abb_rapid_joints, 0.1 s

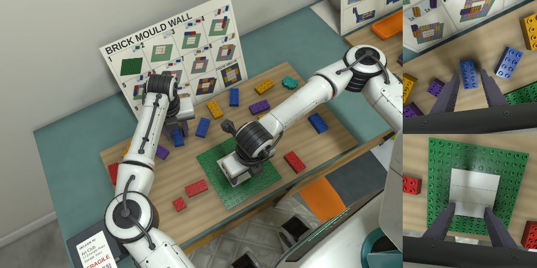R joints 87 14 -92 107 -93 88 -82, 359 1 42, 1 0 -100, -9 -100 0, 63. L joints 89 12 -93 56 91 -87 22, 584 94 49, 0 0 -100, -38 -93 0, 45. Torso joints 322. Base. Camera 206 196 834, 39 -19 -90, -56 -83 -6
T_ROB_R: MoveAbsJ [87.4,14.3,-92.3,107.0,-93.4,88.0,-82.3], vmax, fine, tool0;
T_ROB_R: g_MoveTo 62.6;
T_ROB_L: MoveAbsJ [89.3,12.3,-93.2,56.2,91.4,-87.0,21.7], vmax, fine, tool0;
T_ROB_L: g_MoveTo 45.1;
Set_torso [321.9];
Set_base [0.0,0.0,0.0];

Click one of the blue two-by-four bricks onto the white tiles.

T_ROB_R: MoveAbsJ [85.8,14.2,-94.0,106.3,-95.2,86.4,-82.7], vmax, fine, tool0;
T_ROB_L: MoveAbsJ [88.7,12.1,-93.3,55.3,91.1,-86.5,21.1], vmax, fine, tool0;
Set_torso [320.3];
Set_base [0.2,-0.1,0.0];
